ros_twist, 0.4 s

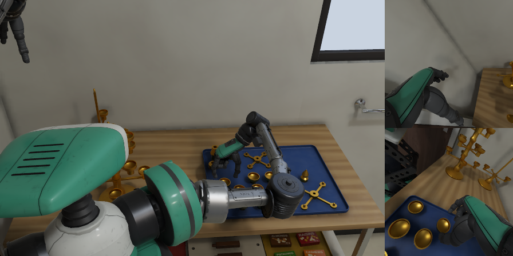R 265 -538 70, -18 10 -98, 51 86 0, 36, tips 15 11 124, 15 82 126, 7 43 74, -10 40 66, -22 39 59. L 478 -4 586, 11 3 -99, -95 -28 -12, 96, tips 15 12 123, 21 -106 124, 4 -106 125, -13 -107 122, -28 -104 102. Base. Camera -484 89 967, 68 -44 -58, -54 -84 1

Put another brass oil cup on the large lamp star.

right_twist: {linear: {x: 0.005, y: -0.001, z: -0.082}, angular: {x: 0.00, y: 0.00, z: 0.00}}
right_gripper: {position: 0.020}
right_thumb: {thumb_x: 0.000, thumb_y: 0.031, thumb_z: 0.000}
right_index: {index_x: 0.000, index_y: -0.032, index_z: 0.000}
right_middle: {middle_x: 0.000, middle_y: 0.000, middle_z: 0.000}
right_ring: {ring_x: 0.000, ring_y: 0.000, ring_z: 0.000}
right_little: {little_x: 0.000, little_y: 0.000, little_z: 0.000}
left_twist: {linear: {x: 0.000, y: 0.000, z: 0.000}, angular: {x: 0.00, y: 0.00, z: 0.00}}
left_gripper: {position: 0.096}
left_thumb: {thumb_x: 0.000, thumb_y: 0.000, thumb_z: 0.000}
left_index: {index_x: 0.000, index_y: 0.000, index_z: 0.000}
left_middle: {middle_x: 0.000, middle_y: 0.000, middle_z: 0.000}
left_ring: {ring_x: 0.000, ring_y: 0.000, ring_z: 0.000}
left_little: {little_x: 0.000, little_y: 0.000, little_z: 0.000}
cmd_vel: {linear: {x: 0.000, y: 0.000}, angular: {z: 0.000}}
